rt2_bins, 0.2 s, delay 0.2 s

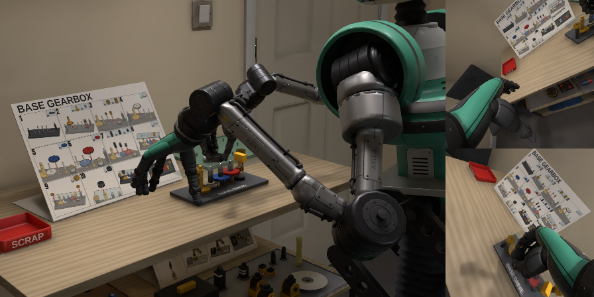R 487 88 127, 0 1 -100, 94 34 1, 24, tips 15 28 124, 21 67 125, 3 68 125, -12 61 122, -28 64 109. L 315 456 174, 0 0 -100, -100 0 0, 96, tips 15 12 123, 21 -106 124, 4 -106 125, -13 -107 122, -28 -104 102. Base. Camera -413 1284 580, 57 -77 -28, -80 -59 0

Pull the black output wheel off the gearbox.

0 118 129 113 128 129 118 229 128 128 128 128 128 128 128 128 128 128 128 128 128 128 128 128 128 128 128 128 128 0 128 128 128 128 128 128 128 128 128 128 128 128 128 128 128 128 128 128
